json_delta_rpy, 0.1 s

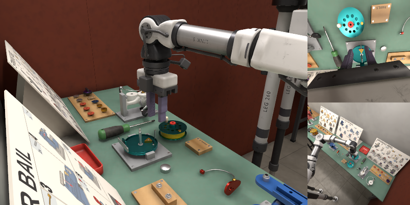R 622 -289 95, 1 0 -100, 14 99 0, 34. Base. Camera 1056 113 377, -67 -64 -38, -68 73 -2

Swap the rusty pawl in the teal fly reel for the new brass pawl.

{"arm": {"position": {"x": -15.1, "y": 0.7, "z": 0.4}, "rotation": {"roll": 0.0, "pitch": 0.0, "yaw": 3.7}}}
